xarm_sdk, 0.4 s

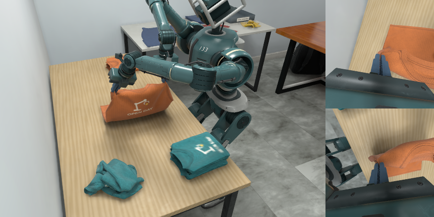R 317 53 1025, 5 0 -100, 100 0 5, 3. L 561 53 1022, 36 -44 -82, -93 -8 -36, 4. Base. Camera 713 1073 1619, -29 -77 -57, -93 36 0
right.set_servo_cartesian([316.6, 52.8, 1025.5, 177.1, 0.1, 90.1])
right.set_gripper_position(23)
left.set_servo_cartesian([560.6, 52.6, 1022.0, -156.2, -26.0, -95.8])
left.set_gripper_position(29)
base.move(0.0, 0.0, 0.0)

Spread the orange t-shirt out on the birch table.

right.set_servo_cartesian([316.6, 52.3, 1025.6, 177.1, 0.0, 90.0])
right.set_gripper_position(0)
left.set_servo_cartesian([560.5, 52.1, 1022.1, -156.2, -25.9, -95.8])
left.set_gripper_position(41)
base.move(0.0, 6.5, 0.0)
